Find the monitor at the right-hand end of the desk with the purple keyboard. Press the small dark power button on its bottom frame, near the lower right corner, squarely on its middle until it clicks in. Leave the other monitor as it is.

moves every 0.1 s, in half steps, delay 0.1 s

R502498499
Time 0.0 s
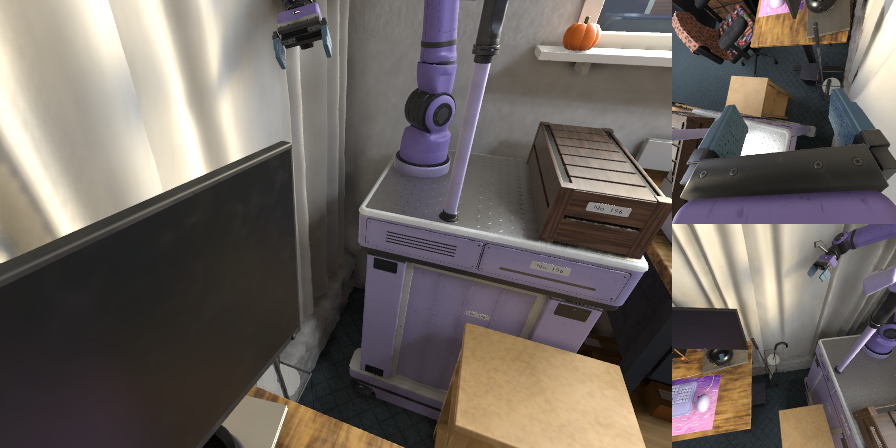C534 R484530456510561422403523505094e569462530

hold
R500502496
R499506487501502502500
R494510478503506503500
R494514472503506503500
R490518465503508503500
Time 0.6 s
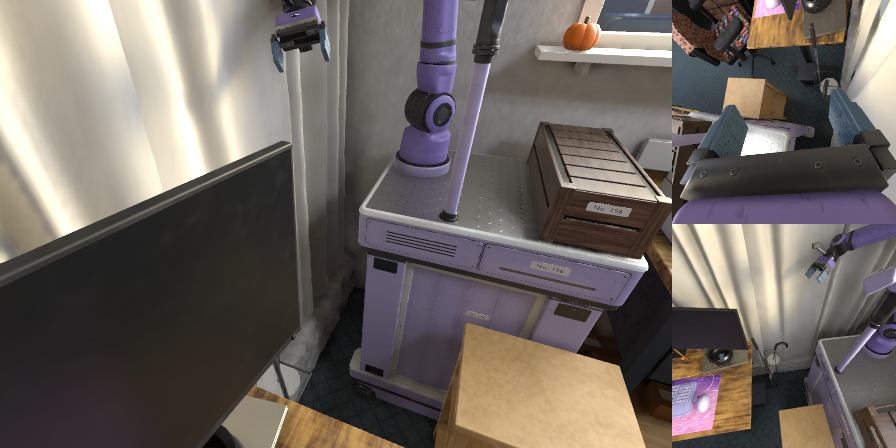C534 R483532451507563422403522508094e567462529

R487522458504510505500
R486524451504512505500
R488528444504512505500
R488532440505514506500
R491536433506516508500
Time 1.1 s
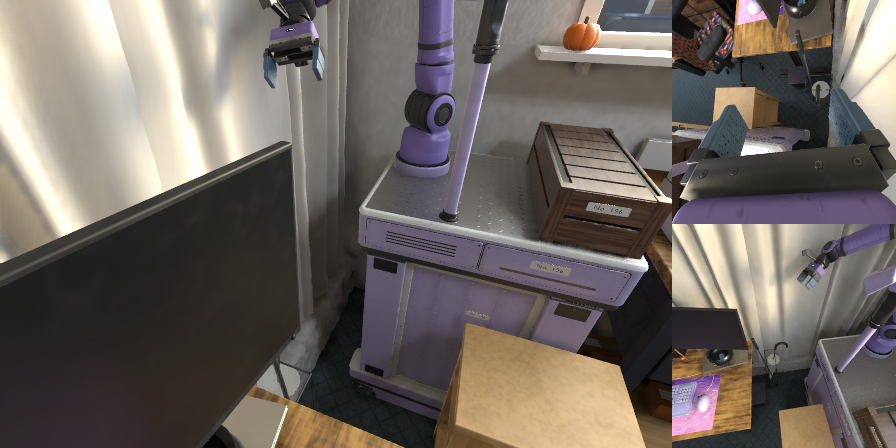C534 R479539439498566425403518518094e562463525

R492536429504518509500
R494538424504520509500
R497540422505520511500
R504540419503520512500
R509538419501522513500
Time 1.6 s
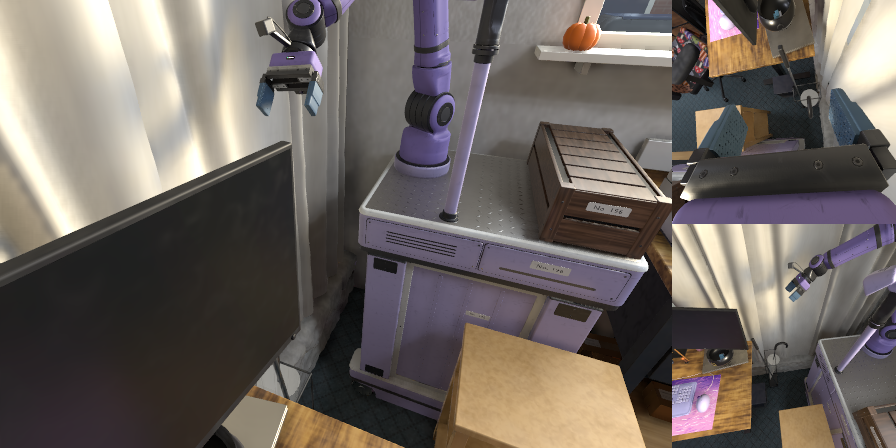C534 R477551417478568430408508537094e553466514

R517538417500522513500
R522538419500522513500
R528540421500524513500
R533546428499526512500
R531566444499530507500e470526439
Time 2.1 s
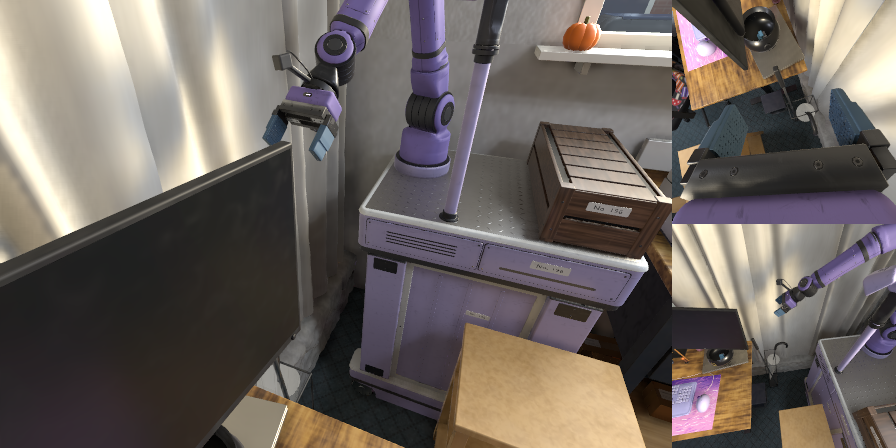C534 R483563396456564437418499557094e548470500

R525594464498538501500e461536430
R522608477497540499500e458544423
R521598479495536504500e461548421
R521576473496532511500e469550424
R523564469498530514500e474552424
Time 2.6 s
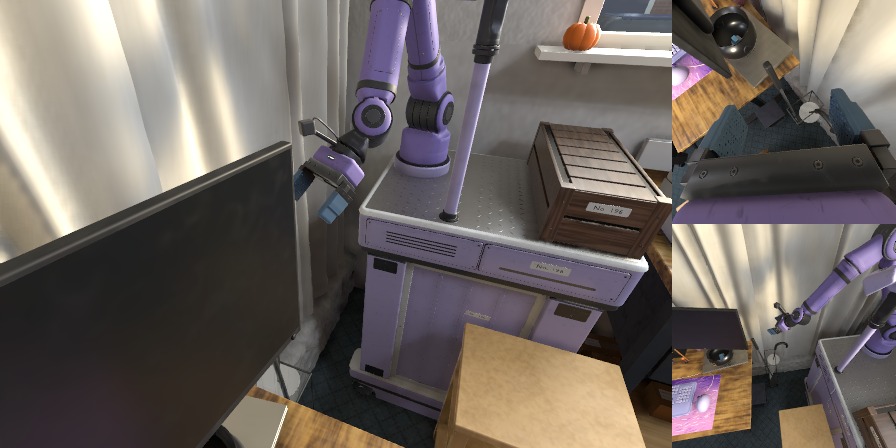C534 R488586389437561452439499579094e540479484

R528556470497526517500e480554428
R532550474495524518500e483554431
R536546479495522518500e488554435
R537542485497520517500e492554440
R541538488497518517500e496552443
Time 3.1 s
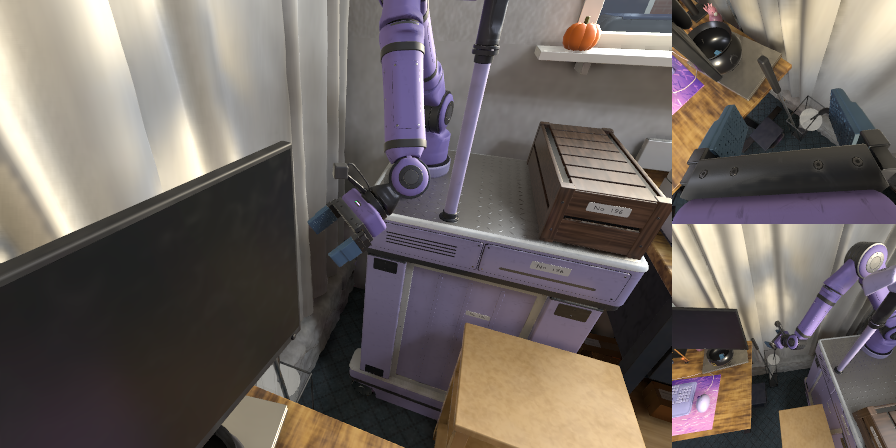C534 R496601382419549467460495591094e535494464

R546530485494516516500e500550447
R554518478492512517500e504546452
R556508474491508515500e507540457
R558504473492506512500e509536463
R555500475492504512500e510532469
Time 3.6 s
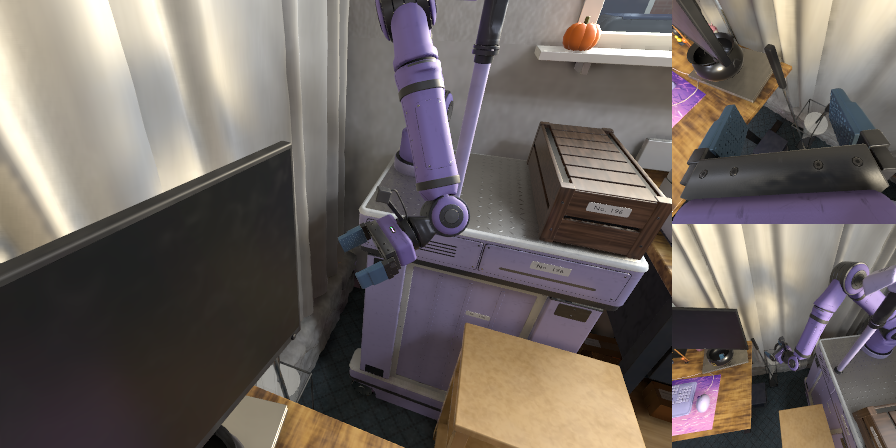C534 R509607376410536475472496596094e535506450

R549498482493502510500e510528473
R540498486493504510500e510522478
R534498489494502507500e509520481
R527498492495502504500e505514487
R516498497497502503500
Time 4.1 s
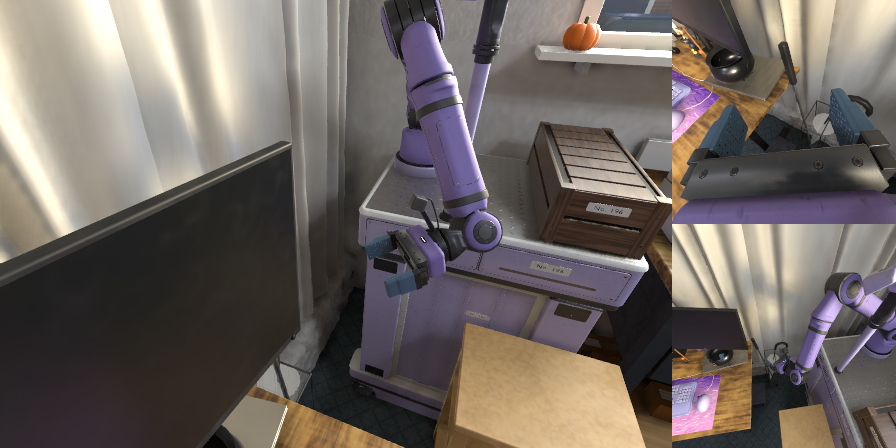C534 R521607372407527476475500597094e538514443

hold
hold
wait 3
R503496503
hold
hold
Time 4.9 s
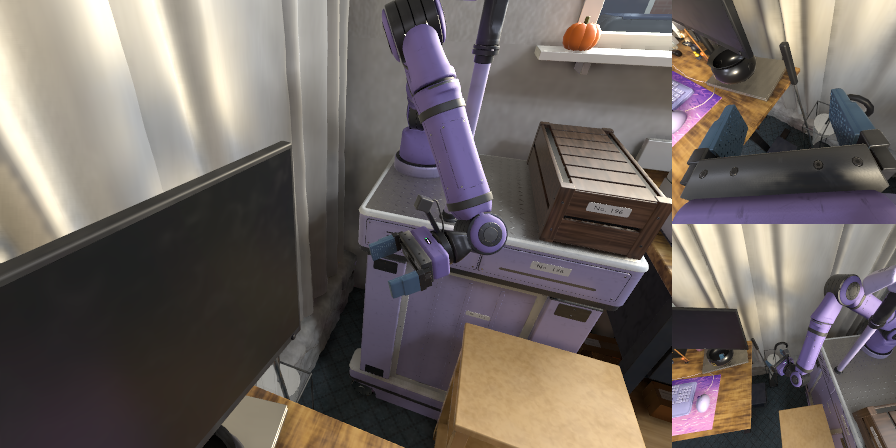C534 R522607372406526477476500597094e539514443

R503498501
hold
R501498497500500500460
R493502485500504500460
R482508471500508500460
R470514454500512500460
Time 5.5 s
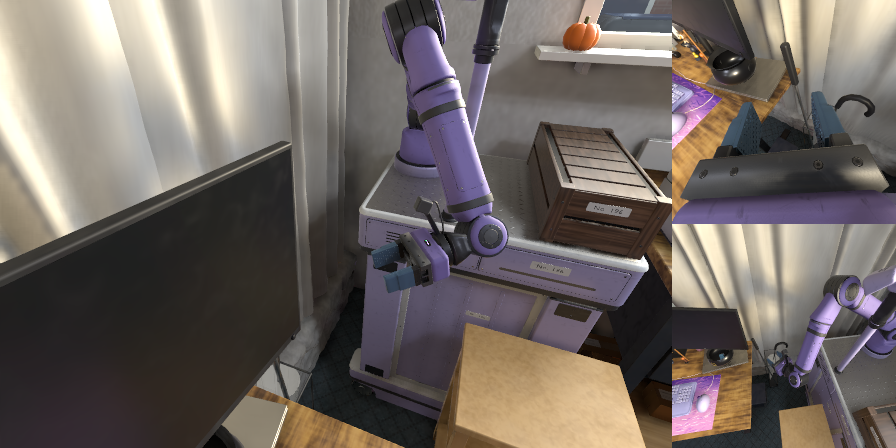C534 R521607369406526479478500598052e539515442

R463516442500514500460
R458518438501516502480
R458518438501516502500
R456516439500516500500
R455516439498516501500
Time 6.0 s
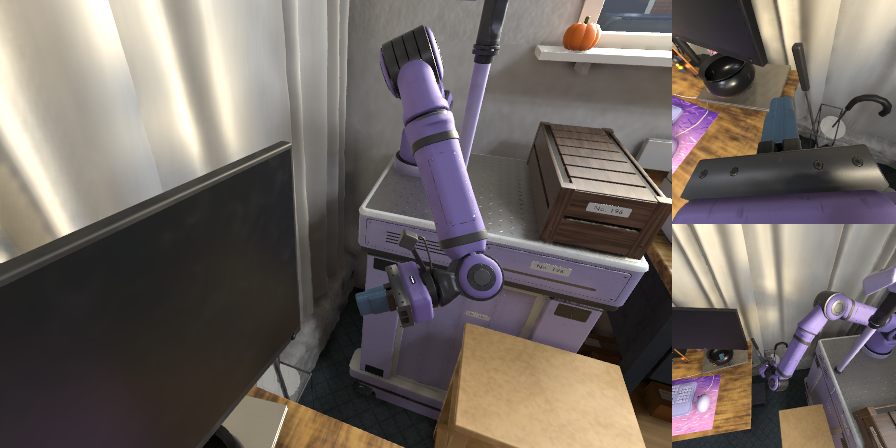C534 R510612353404526493492499600000e538530434

R454516442498514501500
R454516442501514502500
R452512447501514502500
R454510457500514500500
R461506474498510501500
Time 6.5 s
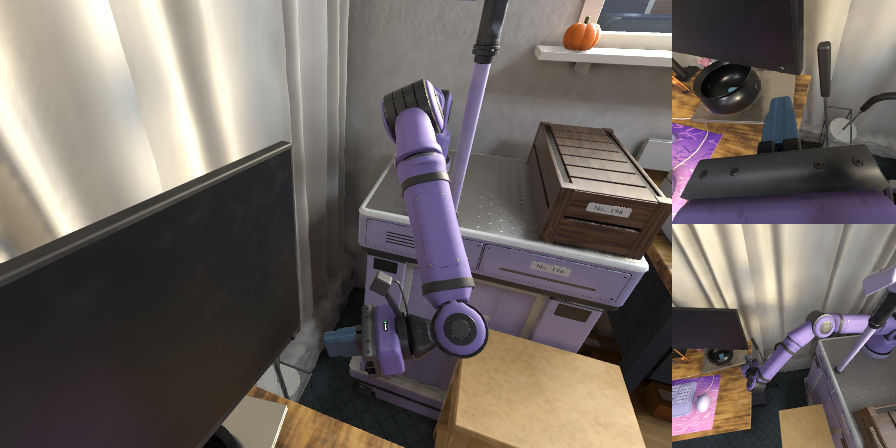C534 R496617337404526507507499600000e540552425

R470502487499506503500
R484498494
R496498500500500500500
hold
hold
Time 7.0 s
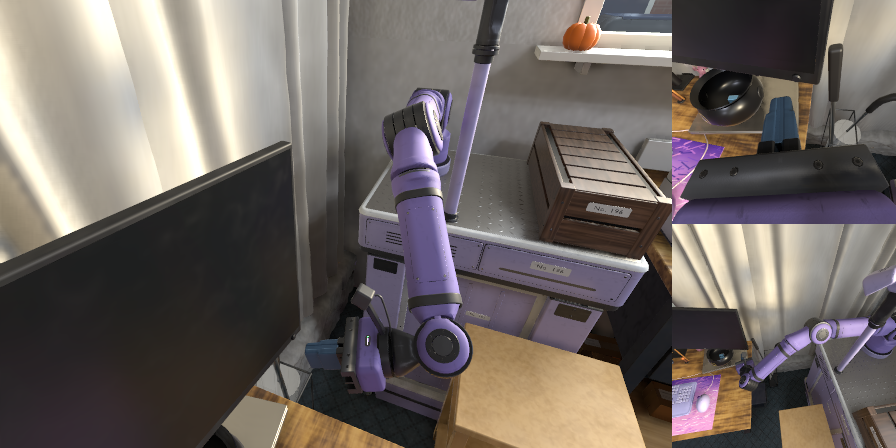C534 R491618334404526512512500599000e540561423

R495498504
R487496510
R483494512
R484494509
R490496507
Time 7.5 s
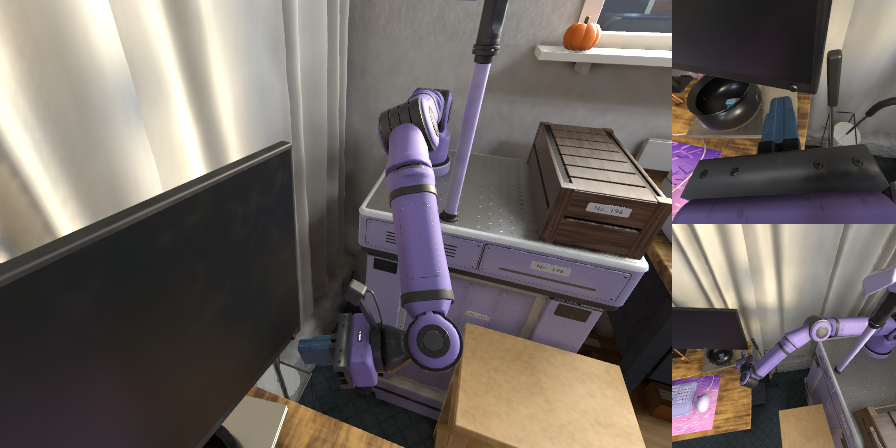C534 R488617336404526511512500599000e538560424

R492498506
R494498505
R494496505
R495496504
hold
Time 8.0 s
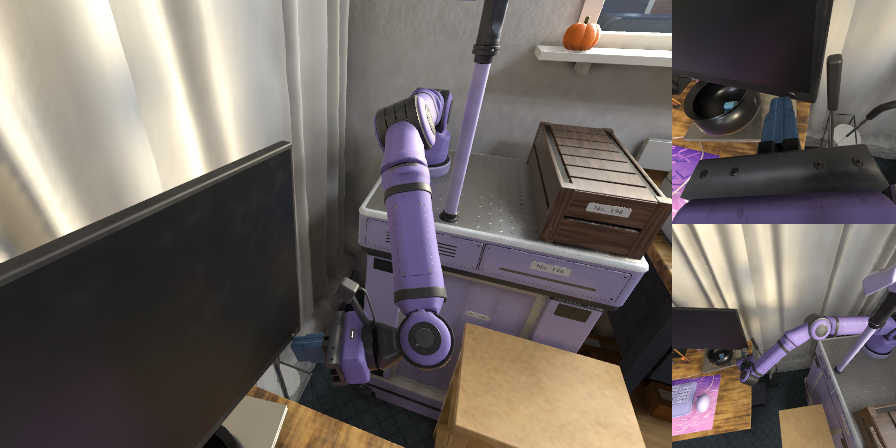C534 R485617337404526511512500599000e537559424

hold
R522496496
R546494490500500500540
R567490491500500500540
R574484499500500500540
R578478511500500500540
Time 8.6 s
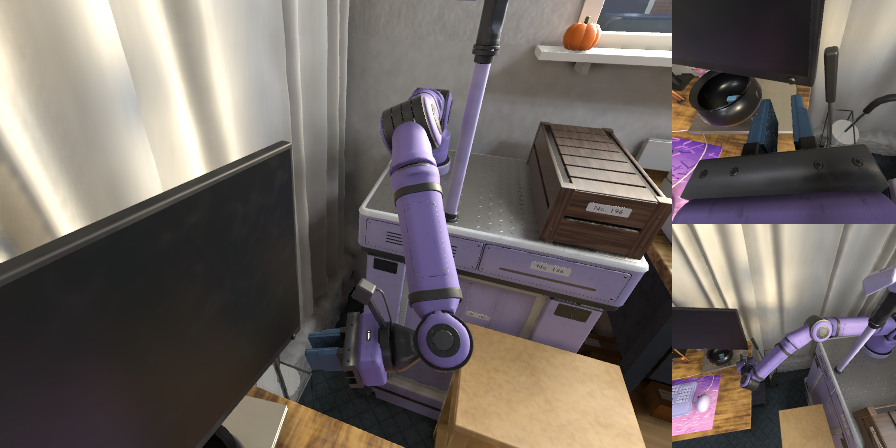C534 R493616336404526511512500599030e540558423

R573476519500500500540
R557478522500500500525
R538482520
R518490511
R507496506
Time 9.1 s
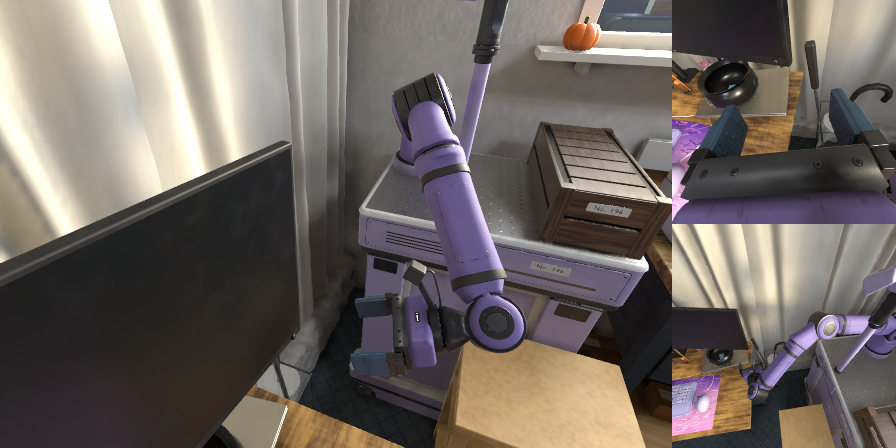C534 R509611340404526511511500599094e545548424

hold
hold
hold
hold
R503496501
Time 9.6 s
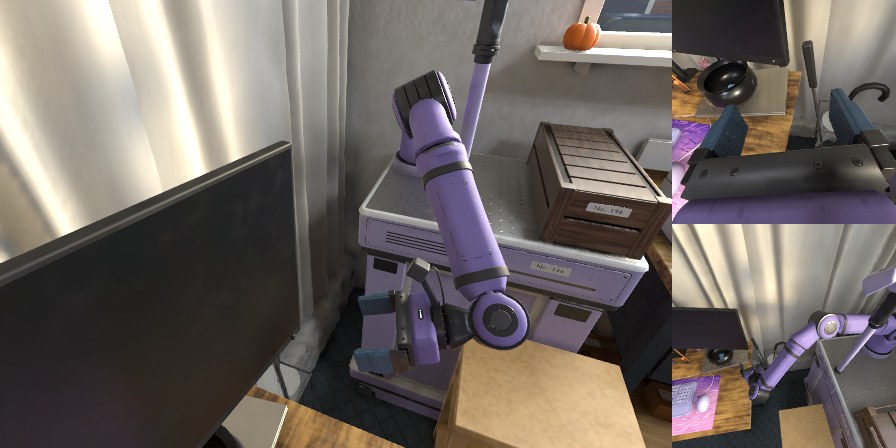C534 R510611340404526511511499599094e545548424

hold
hold
hold
hold
hold
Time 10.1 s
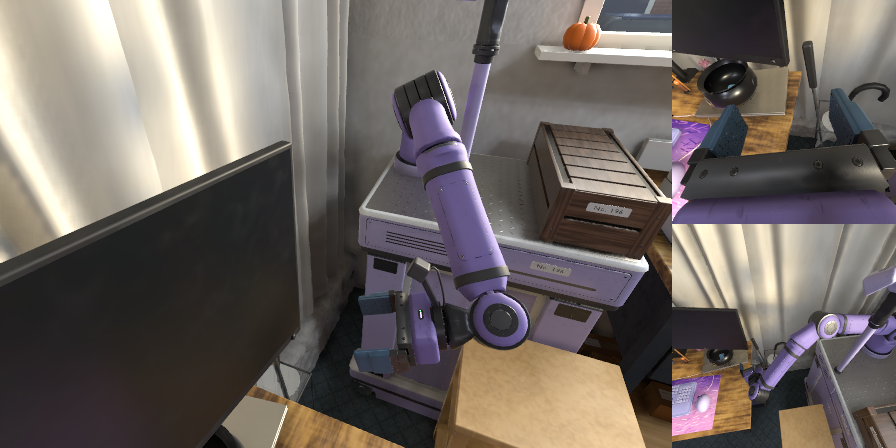C534 R510611340404526511511499599094e545548424

done
